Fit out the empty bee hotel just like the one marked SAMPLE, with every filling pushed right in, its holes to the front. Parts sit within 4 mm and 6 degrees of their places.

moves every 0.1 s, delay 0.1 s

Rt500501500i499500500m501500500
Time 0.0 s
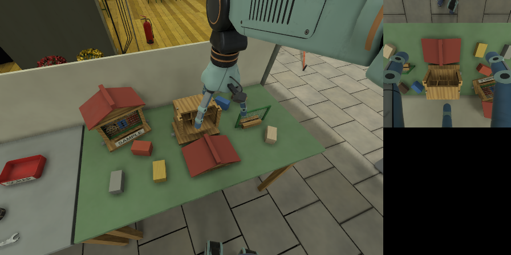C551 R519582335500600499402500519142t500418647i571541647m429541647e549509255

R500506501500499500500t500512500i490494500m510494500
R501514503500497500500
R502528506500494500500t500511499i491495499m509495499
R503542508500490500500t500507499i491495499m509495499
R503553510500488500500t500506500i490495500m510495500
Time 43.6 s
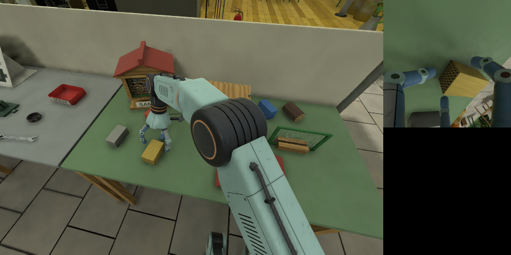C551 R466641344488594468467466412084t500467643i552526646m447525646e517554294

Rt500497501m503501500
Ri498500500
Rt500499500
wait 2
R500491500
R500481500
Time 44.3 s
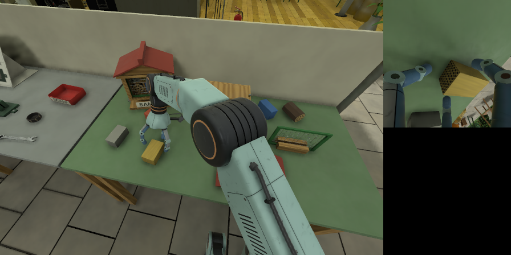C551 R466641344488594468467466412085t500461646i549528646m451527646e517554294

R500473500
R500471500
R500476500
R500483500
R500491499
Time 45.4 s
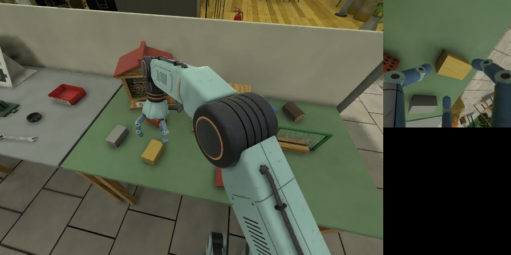C551 R466627343488594468467466412085t500461646i549528646m451527646e518549291

R499525496
R500523499
R500517500
R500509500
hold
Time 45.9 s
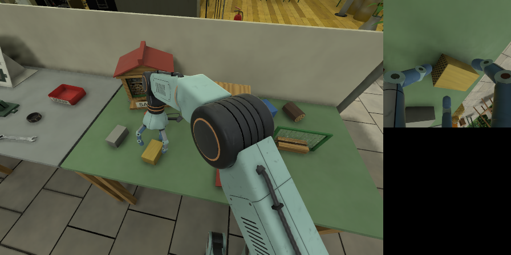C551 R465638340488594468467466412085t500461646i549528646m451528646e517550292

hold
R500503500t500505500i494497500m506497500
R500506500t500511500i489494500m511494500
R500507500t500511500i489494500m511494500
R500505500t500511500i489494500m511494500
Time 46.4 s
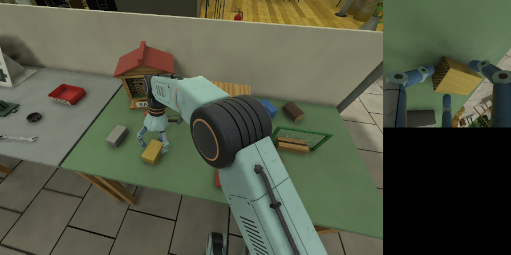C551 R465640340488594468467466412070t500468646i542524646m458524646e517551292

Rt500504500i490494500m511494500
R500501500t500504500i490494500m510495500
Rt500504500i493496500m503499500
Rt500506498i492496498m508496498
Rt500515493i478488492m522488492
Rt500523487i466482483m534481483
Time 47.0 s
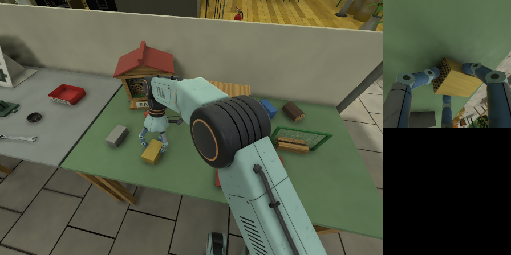C551 R465641340488594468467466412052t500477646i534519647m466519647e517551292

Rt500524487i465481482m536481482
Rt500519490i464484483m536485483
Rt500509496i463488483m537490483
Rt500506497i462491482m538491482
Rt500506497m538492482
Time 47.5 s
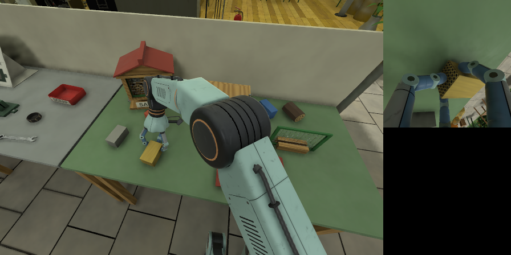C551 R465641340488594468467466412037t500490640i533511645m467511645e517551292

Rt500506497i461492482m539492482
hold
Rt500505498i462493483m538493483
Rt500504498i462494483m538494483
Rt500503499
R500498500m538494483
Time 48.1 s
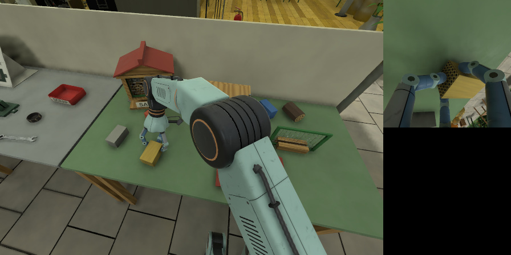C551 R465641340488594468467466412037t500490640i533512645m468512645e517551292

R500489500t500502499i462495483m538495483
R500479500t500502499i461495483
R500477500t500501500i461496483
R500480500m539496482
R500488500t500500501
